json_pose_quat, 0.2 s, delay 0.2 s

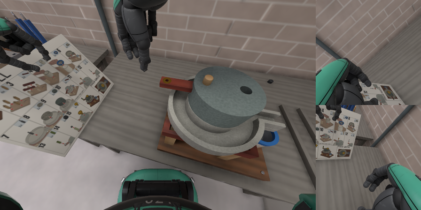R 397 43 333, 0 2 -100, 86 51 1, 37, tips 15 21 124, 23 73 125, 6 73 125, -10 40 66, -22 39 59. L 448 329 292, 24 -11 -97, -88 41 -26, 13, tips 15 -27 124, 15 -68 125, 7 -43 74, -10 -40 66, -22 -39 59. Base. Head 0 42. Camera 183 0 466, 56 0 -83, 0 -100 0
{"right": {"position": [0.397, 0.043, 0.333], "rotation": [0.007, -0.494, -0.870, -0.008], "gripper": 0.037, "thumb": [0.015, 0.021, 0.124], "index": [0.023, 0.073, 0.125], "middle": [0.006, 0.073, 0.125], "ring": [-0.010, 0.040, 0.066], "little": [-0.022, 0.039, 0.059]}, "left": {"position": [0.448, 0.329, 0.292], "rotation": [0.071, -0.533, 0.836, -0.109], "gripper": 0.013, "thumb": [0.015, -0.027, 0.124], "index": [0.015, -0.068, 0.125], "middle": [0.007, -0.043, 0.074], "ring": [-0.010, -0.040, 0.066], "little": [-0.022, -0.039, 0.059]}, "base": [0.000, 0.000, 0.000], "head": [-0.001, 0.734]}

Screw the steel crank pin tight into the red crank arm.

{"right": {"position": [0.409, 0.010, 0.341], "rotation": [0.007, -0.439, -0.898, -0.008], "thumb": [0.015, 0.020, 0.124], "little": [-0.021, 0.039, 0.059]}, "left": {"gripper": 0.014, "index": [0.015, -0.067, 0.126], "little": [-0.021, -0.039, 0.059]}, "head": [0.002, 0.734]}
